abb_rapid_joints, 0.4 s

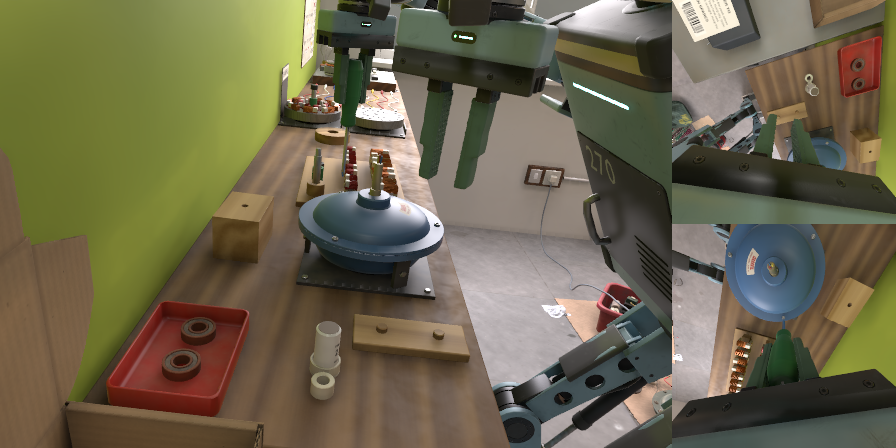R joints 136 31 -87 98 -74 99 -54, 493 -125 240, 0 1 -100, 84 54 0, 27. L joints 155 60 -102 122 -65 97 122, 399 268 258, 1 -1 -100, 87 -50 1, 22. Torso joints 375. Base. Camera 484 689 387, 1 -91 -42, -99 -5 9
T_ROB_R: MoveAbsJ [135.9,31.1,-87.2,98.4,-73.9,98.6,-54.0], vmax, fine, tool0;
T_ROB_R: g_MoveTo 26.8;
T_ROB_L: MoveAbsJ [155.3,59.6,-101.5,121.7,-64.8,96.6,122.0], vmax, fine, tool0;
T_ROB_L: g_MoveTo 21.7;
Set_torso [374.6];
Set_base [0.0,0.0,0.0];

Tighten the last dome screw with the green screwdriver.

T_ROB_R: MoveAbsJ [132.4,30.4,-82.9,98.0,-76.2,101.8,-103.4], vmax, fine, tool0;
T_ROB_R: g_MoveTo 0.0;
T_ROB_L: MoveAbsJ [155.2,59.6,-101.6,121.8,-64.8,96.6,122.0], vmax, fine, tool0;
